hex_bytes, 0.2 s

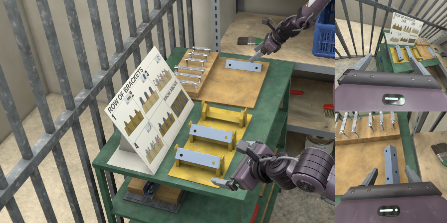R 280 1152 1806, -65 72 25, 36 0 93, 78. L 80 898 894, -54 51 67, 62 -30 72, 110. Base. Camera 1238, -6 62 78, 100 9 0

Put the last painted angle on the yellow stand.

8007FE82A8008008004B6800800800800800800000800800800
